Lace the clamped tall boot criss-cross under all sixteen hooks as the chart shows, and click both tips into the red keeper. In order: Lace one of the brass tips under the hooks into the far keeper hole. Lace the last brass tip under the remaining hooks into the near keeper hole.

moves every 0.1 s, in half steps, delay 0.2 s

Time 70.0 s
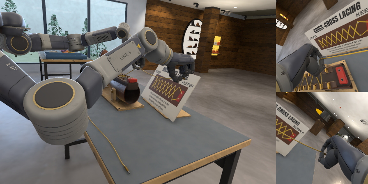C516 R546530406543587525575450544000t518538606i519553608m507545563r490543556l478542551e469529317 L505541501500600499428499431000t517460606i520451607m506455563r490457556l478458551e411509504

hold
R498496496 L496498502
L496498500502500498500
hold
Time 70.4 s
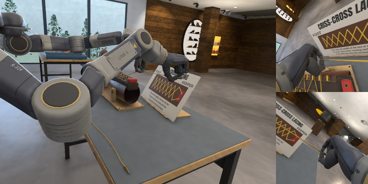C516 R543530411543587525575450544000t518538606i519553608m507545563r490543556l478542551e470530320 L508546508500600500437499422000t517460606i520451607m506455563r490457556l478458551e415511501

hold
hold
L498498498
hold
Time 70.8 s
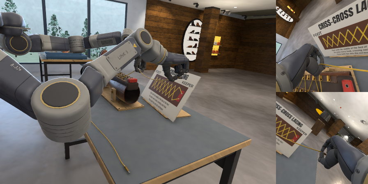C516 R543530410543587525575450544000t518538606i519553608m507545563r490543556l478542551e470530320 L508546508500600500437501422000t517460606i520451607m506455563r490457556l478458551e414511502

hold
hold
R498500500
hold
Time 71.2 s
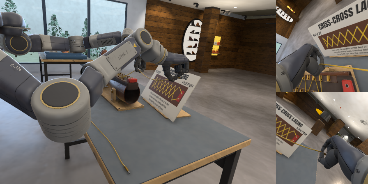C516 R543530410543587525575450544000t518538606i519553608m507545563r490543556l478542551e470530320 L508546508500600500437500422000t517460606i520451607m506455563r490457556l478458551e414511502

hold
hold
R498498498
hold
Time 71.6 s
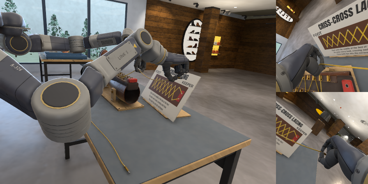C516 R543530410543587525575450544000t518538606i519553608m507545563r490543556l478542551e470530320 L508546508500600500437500422000t517460606i520451607m506455563r490457556l478458551e414511502

hold
hold
hold
hold
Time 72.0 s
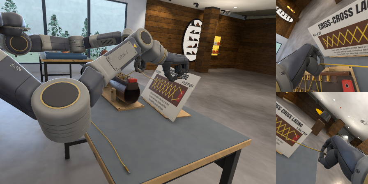C516 R543530410543587525575450544000t518538606i519553608m507545563r490543556l478542551e470530320 L508546508500600500437500422000t517460606i520451607m506455563r490457556l478458551e414511502

hold
hold
hold
hold
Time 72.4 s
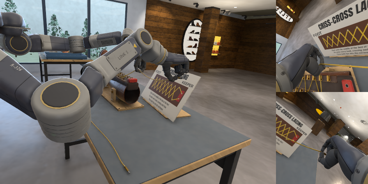C516 R543530410543587525575450544000t518538606i519553608m507545563r490543556l478542551e470530320 L508546508500600500437500422000t517460606i520451607m506455563r490457556l478458551e414511502

hold
hold
hold
hold
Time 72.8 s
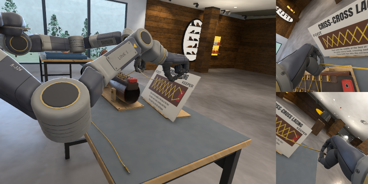C516 R543530410543587525575450544000t518538606i519553608m507545563r490543556l478542551e470530320 L508546508500600500437500422000t517460606i520451607m506455563r490457556l478458551e414511502

hold
hold
hold
hold
